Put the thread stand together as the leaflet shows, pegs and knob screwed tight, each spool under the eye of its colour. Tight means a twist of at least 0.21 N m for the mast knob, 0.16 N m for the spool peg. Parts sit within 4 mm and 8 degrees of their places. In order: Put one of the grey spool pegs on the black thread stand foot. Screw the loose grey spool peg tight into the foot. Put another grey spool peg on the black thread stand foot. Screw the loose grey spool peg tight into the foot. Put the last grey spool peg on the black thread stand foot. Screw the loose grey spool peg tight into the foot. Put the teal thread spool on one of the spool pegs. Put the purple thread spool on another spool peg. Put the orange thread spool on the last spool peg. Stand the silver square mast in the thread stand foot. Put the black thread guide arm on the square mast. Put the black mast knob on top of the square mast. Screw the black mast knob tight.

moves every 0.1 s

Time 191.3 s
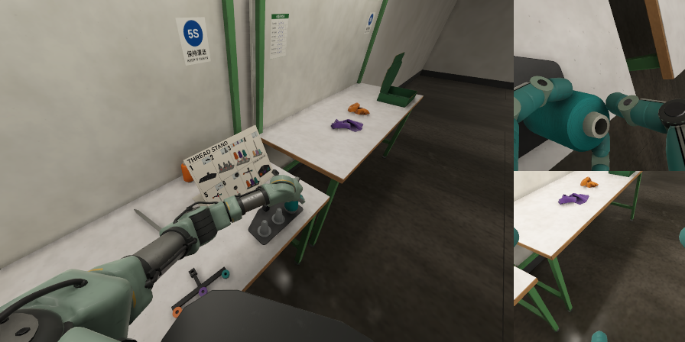C541 R641560303528534590577547458142t500418647i571541647m429541647e633538180 L541652393537569563534427560042t500516644i533484646m470484646e459609320 E515540

Lt500525502i512491500m488492500
Lt500522502i509493501m491494501
Lt500514501i503497500m497497500
Li498500500m502500500
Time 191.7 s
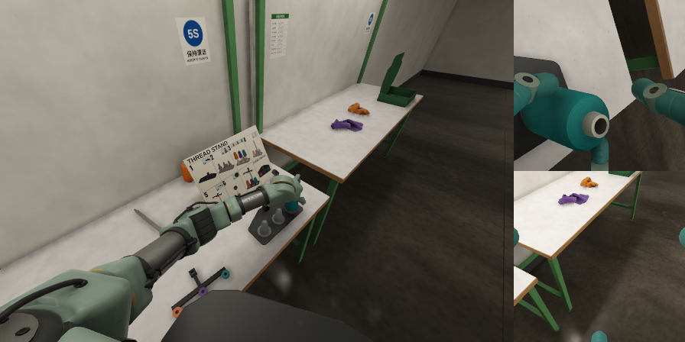C541 R641560303528534590577547458142t500418647i571541647m429541647e633538180 L541652393537569563534427560073t500541646i542477646m461478646e459609320 E515540

Li495502500m502501500
hold
hold
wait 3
L499495499
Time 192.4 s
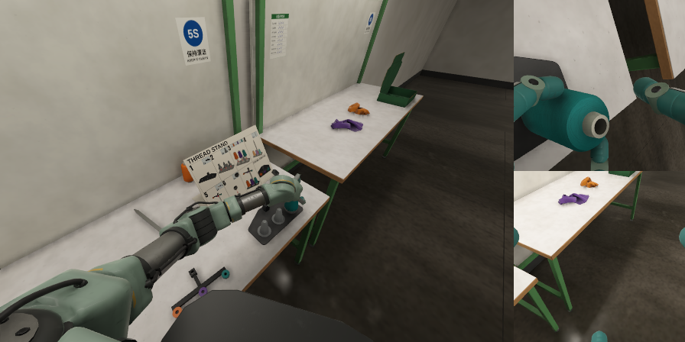C541 R641560303528534590577547458142t500418647i571541647m429541647e633538179 L541652393537569563534427560069t500542646i538478647m463479646e459609320 E515540

L499491499
L498482499
L498471499
L490461497498498499500
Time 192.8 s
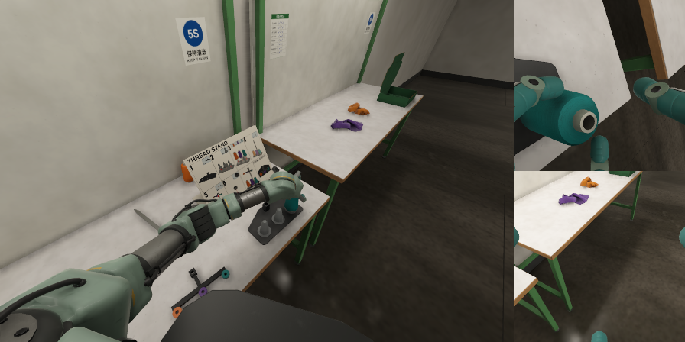C541 R641560303528534590577547458142t500418647i571541647m429541647e633538179 L541647393537569563534427560069t500542646i537478647m463479646e458608321 E515540

L478454493496494497500e483493507
L460455488492489495500e471498504
L445461483489485493500
L434469481487482492500
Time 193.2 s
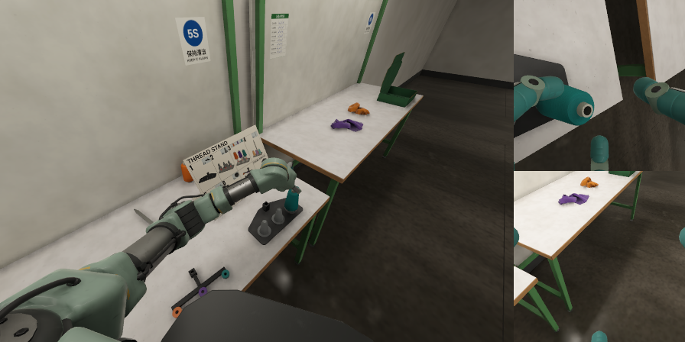C541 R641559303528534590578547458142t500418647i571541647m429541647e633538179 L530634389534572561523431569069t500542646i537478647m463479646e450607322 E515540

L429474479487480492500
L427477479486479491500
L427477478486479491500
R499499499 L427478478486478492500
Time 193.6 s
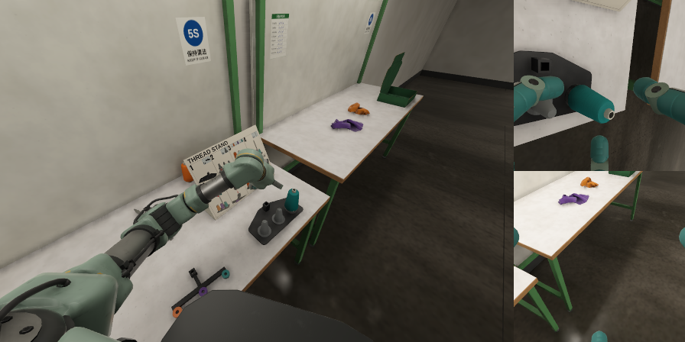C541 R641559303528534590578547458142t500418647i571541647m429541647e633538179 L508627383528577557500441580069t500542646i537478647m463479646e435608321 E515540

L427477478487478492500e451492493
L427478478487478493500e450488492
L426479478488477493500
L426480478488477493500
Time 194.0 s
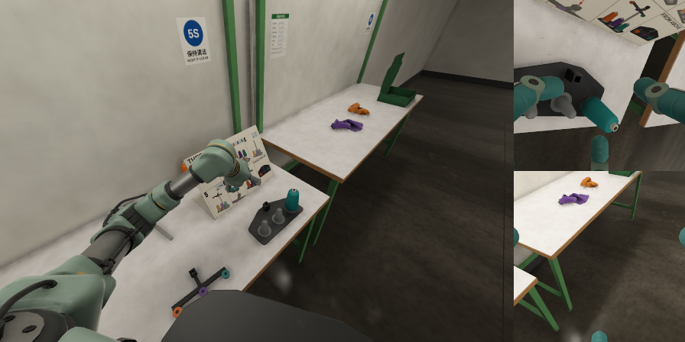C541 R641560303528534590577547458142t500418647i571541647m429541647e633538179 L486621377522582552477452585069t500542646i537478647m463479646e419605318 E515540

L426482478488476493500
L426483477488476493500
L425484477489476494500e442470480
L425484477490476494500e443469475
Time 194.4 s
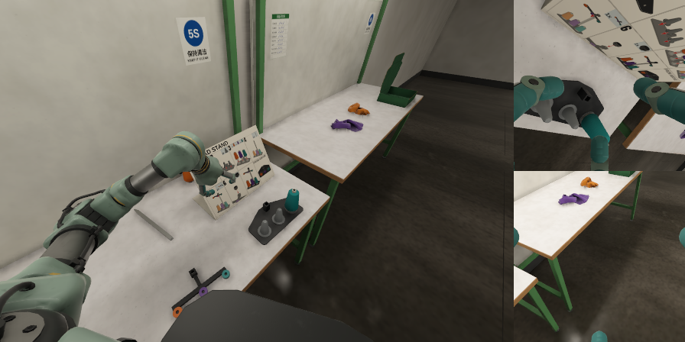C541 R641560303528534590578547458142t500418647i571541647m429541647e633538180 L463616370515587547453464580069t500542646i537478647m463479646e401596314 E515540

L426484477490475495500
L426483478490475495500
L426483478491475495500
L426483478491475495500
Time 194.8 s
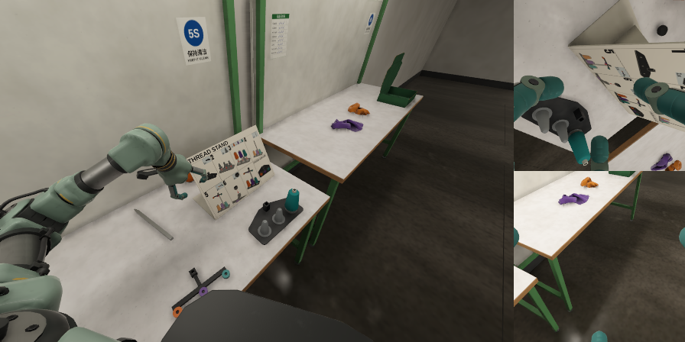C541 R641559303528534590578547458142t500418647i571541647m429541647e634538180 L441611363508590542431475568069t500542646i537478647m463479646e383585304 E515540

L427483477492475496500
L427483477492475496500
L427483477493474497500
L427485477493474497500
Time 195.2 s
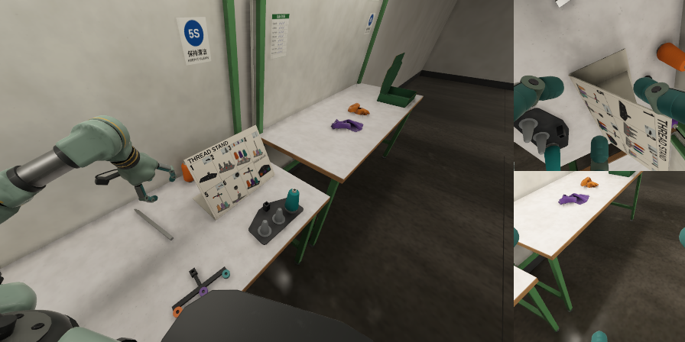C541 R641559303528534590578547458142t500418647i571541647m429541647e634538180 L418606357502593536414483548069t500542646i537478647m463479646e369571291 E515540

L427485478494474498500
L426486478494474498500
L426487478495474498500
L426488477496474499500
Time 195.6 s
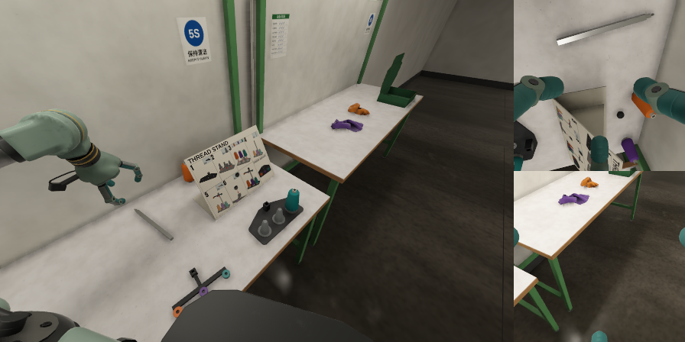C541 R641559303528534590578547458142t500418647i571541647m429541647e634538180 L395603350495596529404488524069t500542646i537478647m463479646e361552275 E515540

L426489477496474499500
L426489477496474500500
L426489477497474500500
L428490478497474500500
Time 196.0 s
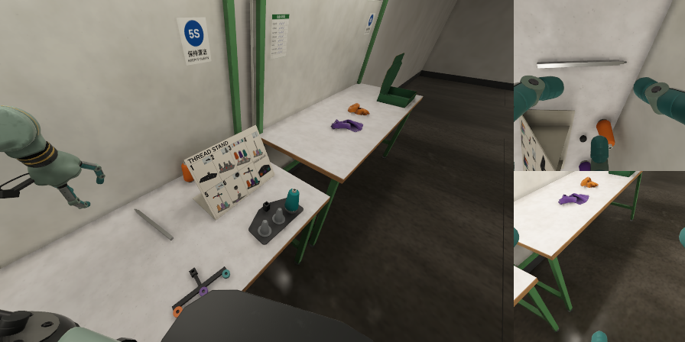C541 R641559303528534590578547458142t500418647i571541647m429541647e634538180 L372600344488597523401489497069t500542646i537478647m463479646e360536264 E515540

L432490479498476501500
L440491481498478501500
L450492484498482501500
L464494488499487501500
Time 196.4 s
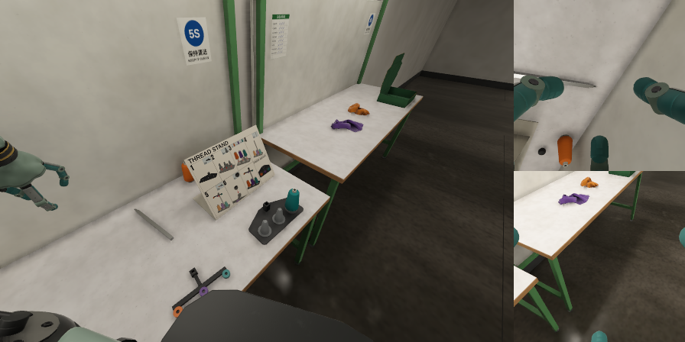C541 R642559303528534590578547458142t500418647i571541647m429541647e634538180 L354598338483597518404488474069t500542646i537478647m463479646e361530259 E515540

L479496492
hold
hold
hold
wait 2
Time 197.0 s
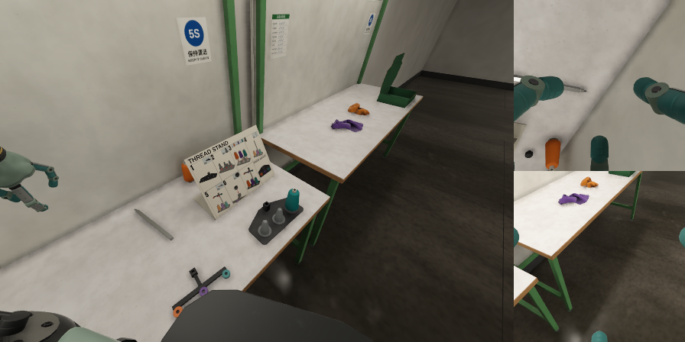C541 R641559303528534590578547458142t500418647i571541647m429541647e634538180 L350597337482597517405487470069t500542646i537478647m463479646e361529258 E515540

hold
L501499499
L502499499
hold
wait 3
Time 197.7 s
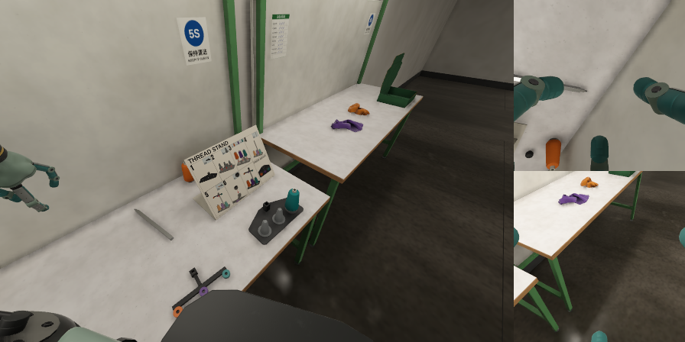C541 R642559303528534590578547458142t500418647i571541647m429541647e634538180 L351597337482597517405487470069t500542646i537478647m463479646e361529258 E515540

B503499498
B511496493
B522492484
L503499502499500500500 B533488476
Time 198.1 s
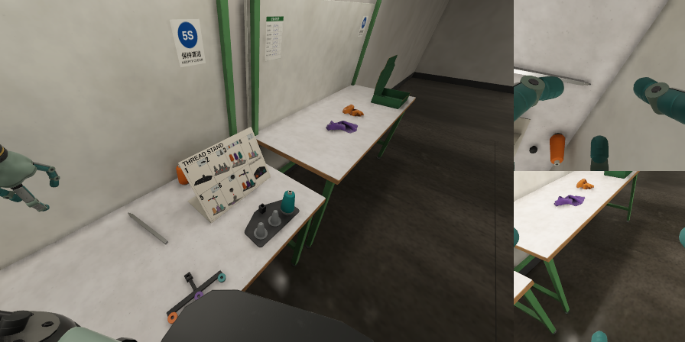C540 R644558304529534590577547457142t500418647i571541647m429541647e636538183 L353597341483597517405488471069t500542646i537478647m463479646e363529260 E515540

B543485469
B551482464
B556479460
B557478458
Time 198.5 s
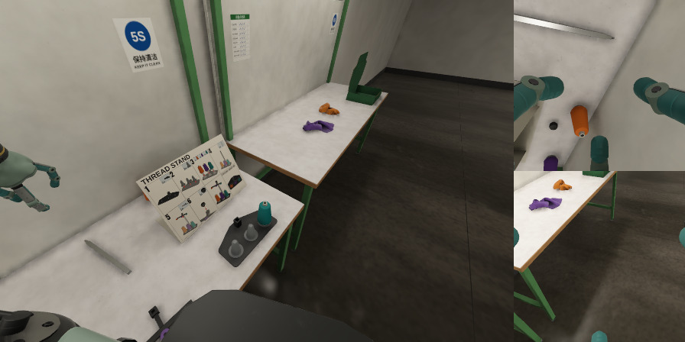C541 R644558305529535589577547457142t500418647i571541647m429541647e635537181 L354597342483597516405488472069t500542646i537478647m463479646e361528258 E515540

B556479459
B552481462
B545483467
B536487474
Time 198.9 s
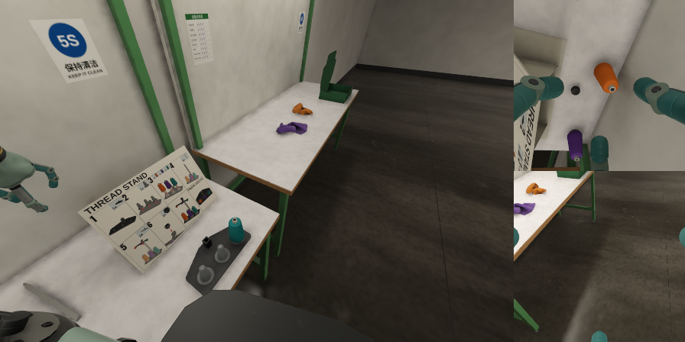C540 R643559305528535590577547458142t500418647i571541647m429541647e634537180 L352596339482597516405487471069t500542646i537478647m463479646e361528256 E515540

B526491481
B514495490
B507499495
B511502493
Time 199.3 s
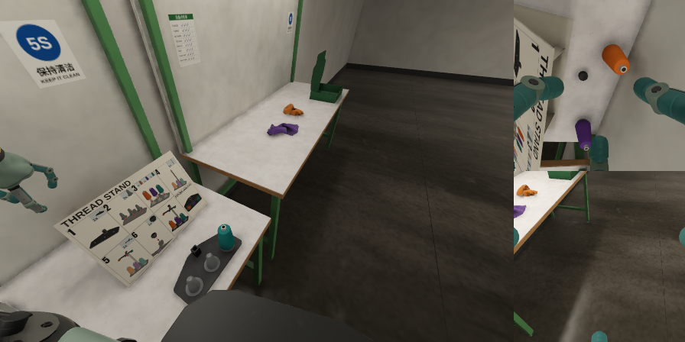C541 R639558302528534590577547458142t500418647i571541647m429541647e630536179 L349596338482597516405487471069t500542646i537478647m463479646e359527257 E515540

B521503486
B533503478
B543504472
B551505467
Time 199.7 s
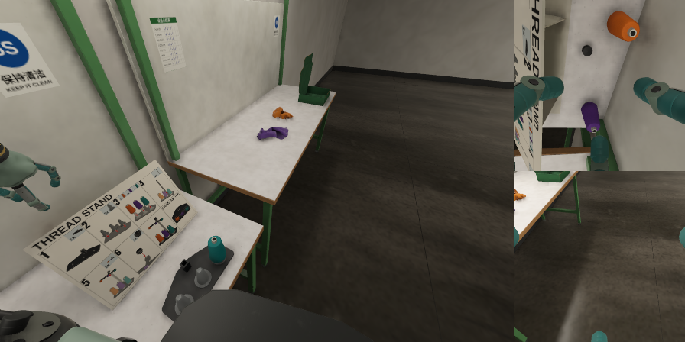C541 R644560308528534590578547458142t500418647i571541647m429541647e638539185 L354598342482597516405488471069t500542646i537478647m463479646e364530260 E515540

B556505464
B558505462
B557505462
B554505464
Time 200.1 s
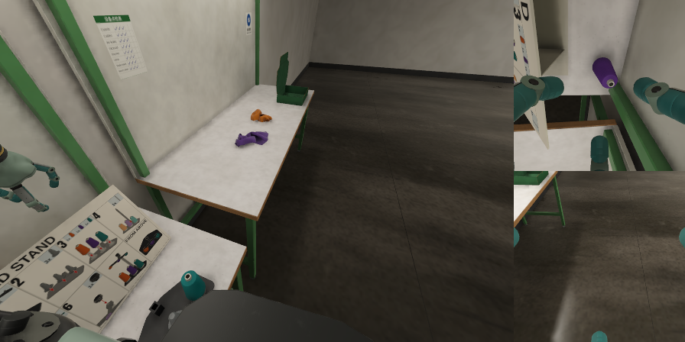C541 R643561303528535589577547457142t500418647i571541647m429541647e635539179 L353599339482597516405487471069t500542646i537478647m463479646e362531255 E515540

B550504467
B544504472
B535503478
B524502484
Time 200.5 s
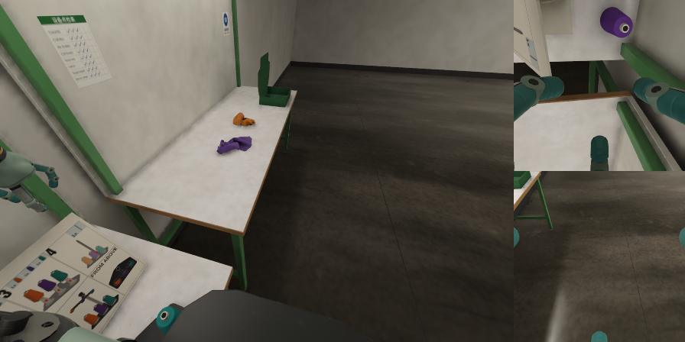C541 R640557306528535589577547457142t500418647i571541647m429541647e632535182 L350595341482597516405487471069t500542646i537478647m463479646e359527259 E515540

B512501492
hold
hold
hold
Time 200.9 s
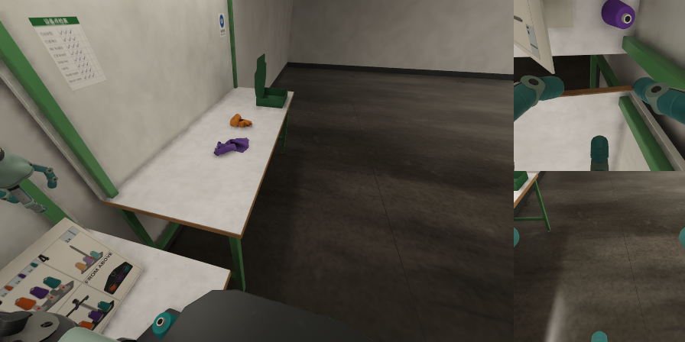C541 R639557305528534590578547458142t500418647i571541647m429541647e632535182 L348595338482597516405488470069t500542646i537478647m463479646e360526259 E515540

hold
hold
hold
hold
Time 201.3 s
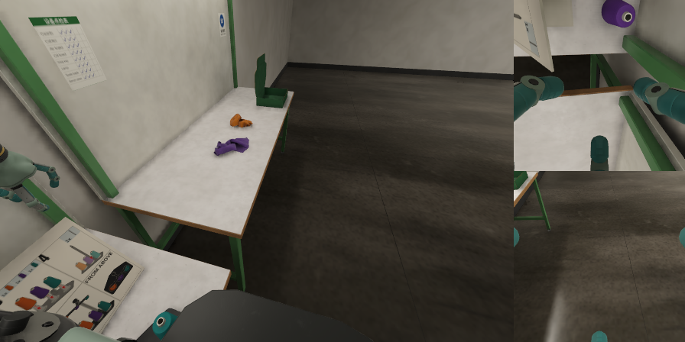C541 R640557307528535590578547458142t500418647i571541647m429541647e633536184 L349595340482597516405487470069t500542646i537478647m463479646e360527261 E515540

hold
hold
hold
hold
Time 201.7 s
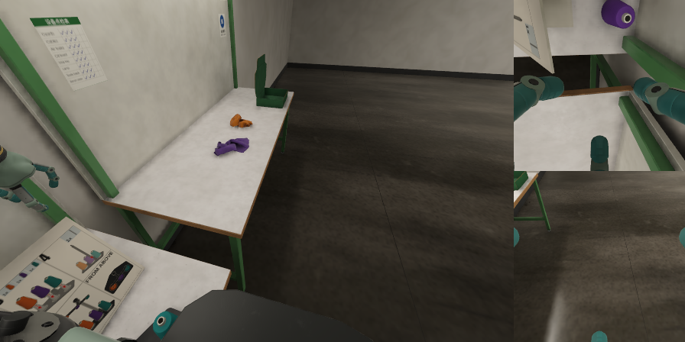C541 R640557306528534590578547458142t500418647i571541647m429541647e632536184 L349595340482597516405488470069t500542646i537478647m463479646e360527261 E515540

hold
E504501
E524507
E555515
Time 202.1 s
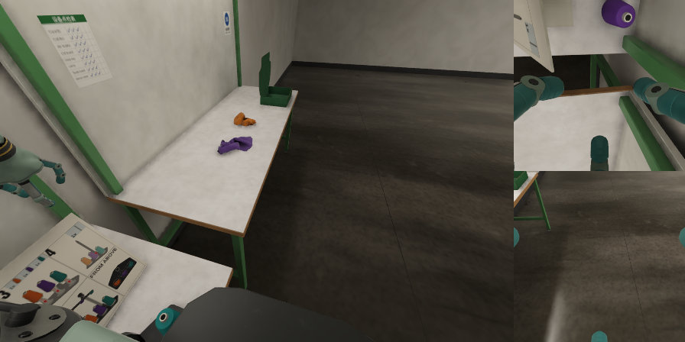C541 R641557304529534589577547457142t500418647i571541647m429541647e631536181 L351595343482597516405487472069t500542646i537478647m463479646e360527263 E517541

E588524
E609530
E611531
E592525
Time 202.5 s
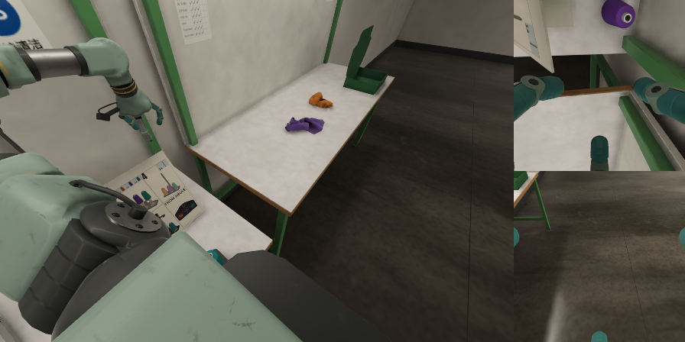C547 R660557244560534572555547431142t500418647i571541647m429541647e605535134 L405595388490597522401488510069t500542646i537478647m463479646e384526311 E541548

E559516
hold
hold
hold
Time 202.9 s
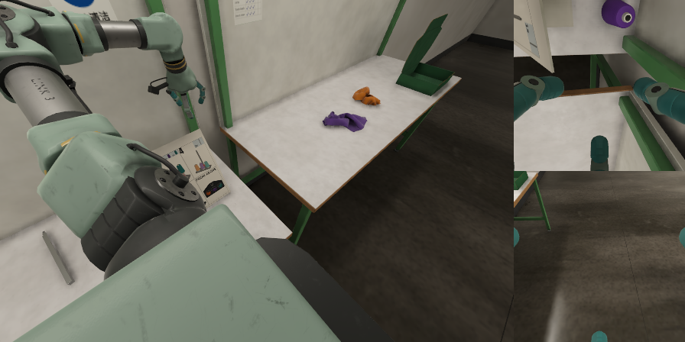C550 R660554210574534557539547421142t500418647i571541647m429541647e583533114 L442592405495597523406487531069t500542646i537478647m463479646e405524335 E550550

hold
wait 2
L490499502
L480501505
L466503509
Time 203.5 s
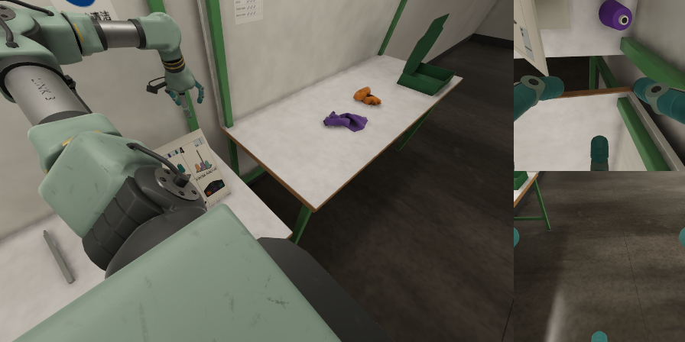C550 R660554209575534557539547421142t500418647i571541647m429541647e582533114 L439593407495597523406488531069t500542646i537478647m463479646e405524335 E550550

L456506512
L448513516
L445521518
L450534518
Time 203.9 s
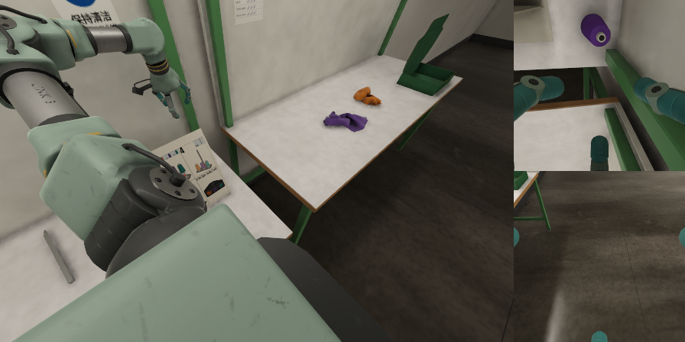C550 R660554209575534557539547421142t500418647i571541647m429541647e582533114 L424597412495597523406488531069t500542646i537478647m463479646e403526334 E550550

L460546516
L474556513501500500500
L485562511
L494564509
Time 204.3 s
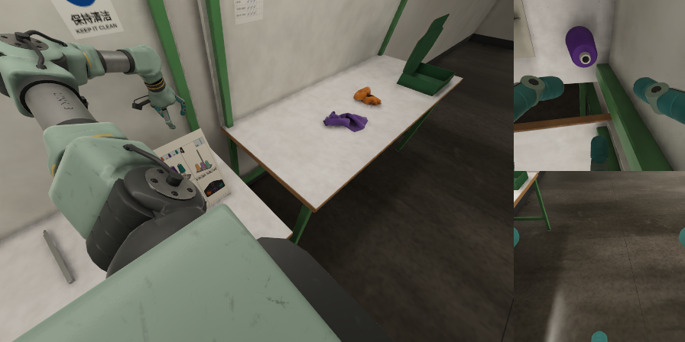C550 R660554209575534557539547421142t500418647i571541647m429541647e583533114 L416614417496597523406488531069t500542646i537478647m463479646e404534337 E550550

L498564507
L500556505
L500545503
L500532502
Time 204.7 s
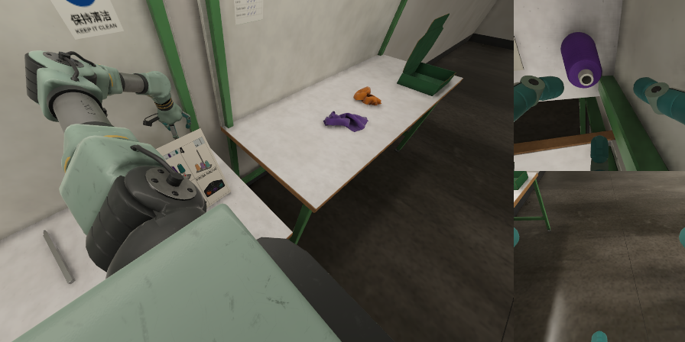C550 R660554209575534557539547421142t500418647i571541647m429541647e582533113 L416632419495597524406488531069t500542646i537478647m463479646e407542342 E550550

L500522501
L500513500
hold
hold
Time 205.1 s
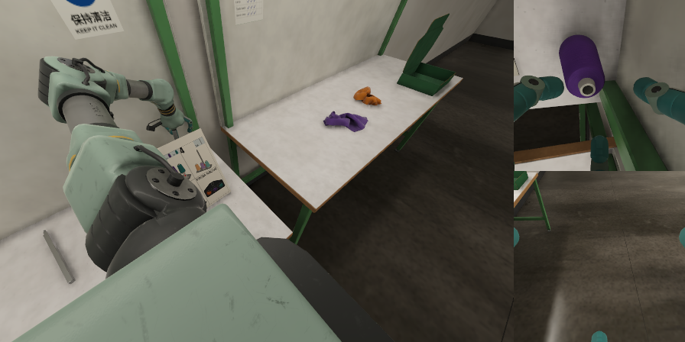C550 R660554209575534557539547421142t500418647i571541647m429541647e582533114 L416637419495597524406488531069t500542646i537478647m463479646e409545344 E550550

hold
hold
L501504498
L502510498
L503520497
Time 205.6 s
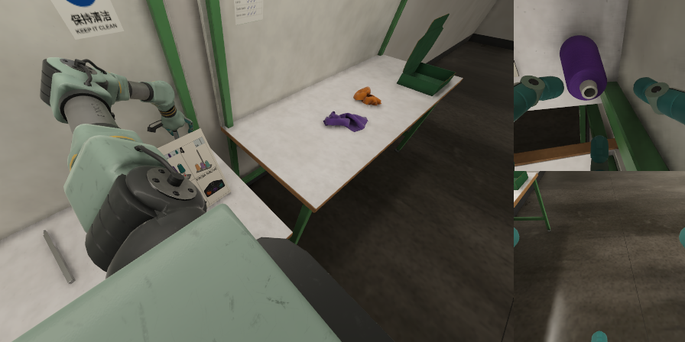C550 R660554209575534557539547421142t500418647i571541647m429541647e582533114 L417639419495597524406488531069t500542646i537478647m463479646e409546344 E550550

L503527497
L503532497
L502532498
L501527498
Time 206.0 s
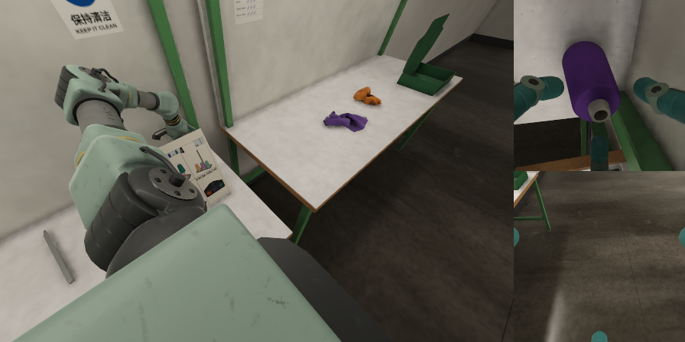C550 R660554209575534557539547421142t500418647i571541647m429541647e582533114 L418648418495597524406488531069t500542646i537478647m463479646e412550347 E550550

L500521498
L499515499
L499510499
hold
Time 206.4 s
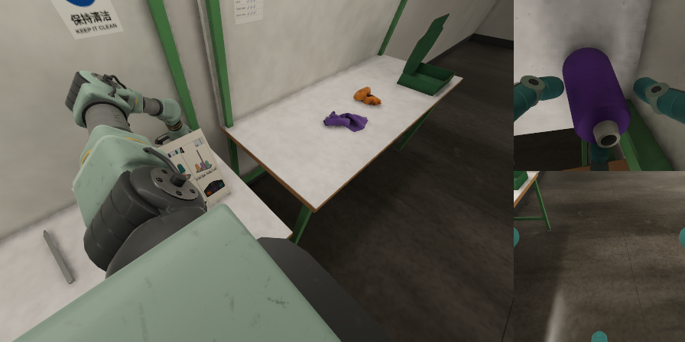C550 R660554209575534557539547421142t500418647i571541647m429541647e582533113 L417654418495597524406488531069t500542646i537478647m463479646e414554348 E550550

L500502499
hold
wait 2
Lt500496500i496502500m504502500
Lt500495500
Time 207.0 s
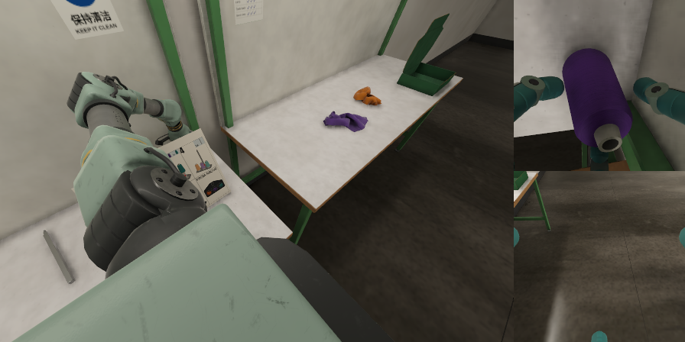C550 R660554209575534557539547421142t500418647i571541647m429541647e582533113 L417654418495597524406488531067t500541646i537479647m464479646e414555348 E550550

Lt500495500i496503500m504502500
Lt500495500i496503500m504502500
Lt500495500i496503500m504502500
Lt500495500i495502500m504502500
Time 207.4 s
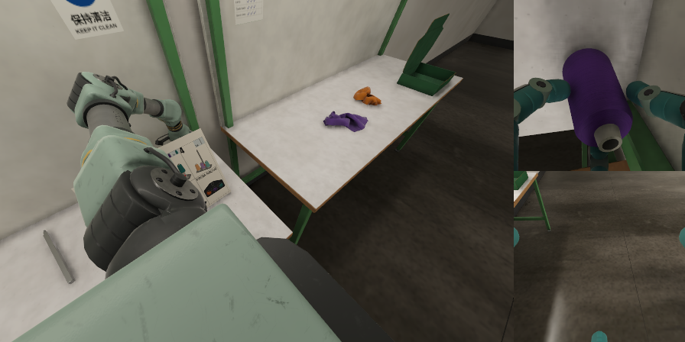C550 R660554209575534557539547421142t500418647i571541647m429541647e582533113 L417654418495597524406488531055t500534646i532482647m469482647e414555348 E550550

Lt500495500i495502500m504502500
Lt500495500i495502500m504502500
Lt500501500i496503500m504502500
Lt500501500i500501500m504503500
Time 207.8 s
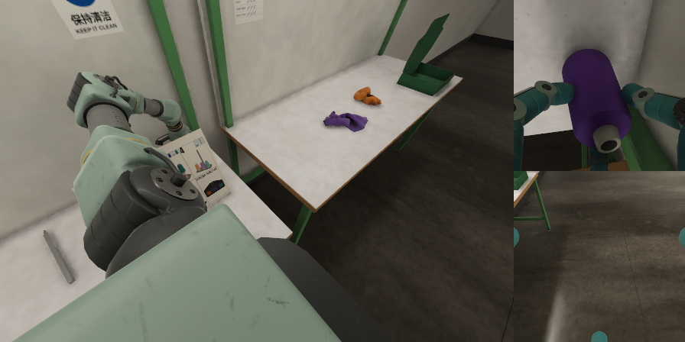C550 R660554209575534557539547421142t500418647i571541647m429541647e582533114 L417654418495597524406488531047t500531647i528483647m473484647e414555348 E550550

Lt500495499i495503498m504502499
Lt500488496i488507495m510506496
Lt500483494i480511492m517509493
Lt500483494i480512491m518510492
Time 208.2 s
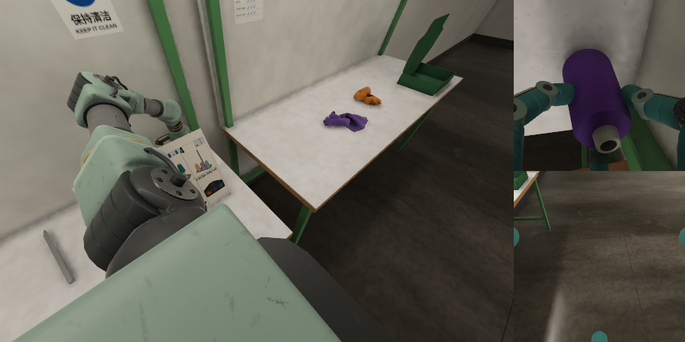C550 R660554209575534557539547421142t500418647i571541647m429541647e582533113 L417654418495597524406488531044t500529646i527484646m474485646e414555348 E550550

hold
L500494499t500485494
L500489499
L500478498
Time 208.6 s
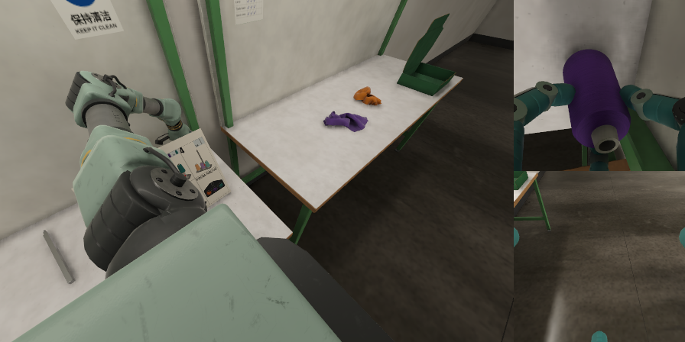C550 R660554209575534557539547421142t500418647i571541647m429541647e582533113 L418653418495597524406488531043t500528646i527484646m475485646e414554348 E550550

L499468497
L500454495
L502443493
L503435490
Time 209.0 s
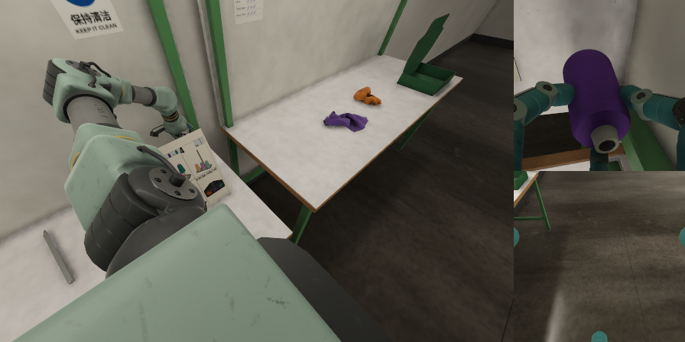C550 R660554209575534557539547421142t500418647i571541647m429541647e582533113 L418640417495597524406488531043t500528646i527484646m475485646e410547345 E550550

L503433488e480467477
L503435487
L503441487
L502451489
